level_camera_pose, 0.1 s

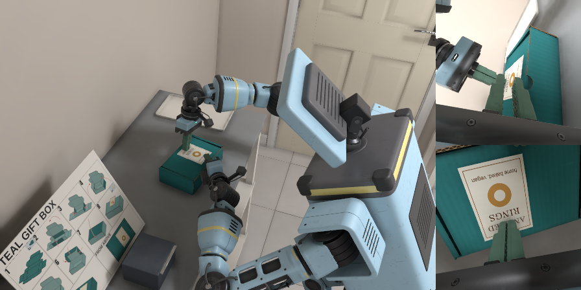R -59 1036 1244, -10 98 -17, -45 -20 -87, 1. L 19 1025 1166, -27 14 95, 15 98 -10, 13. Base. Camera 1975, 3 63 77, 100 -5 0
R485759561490598483455480413001 L505756541473514595515598490013 B500500500

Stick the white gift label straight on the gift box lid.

R487758560490598482455480413005 L501752538485514598514598489013
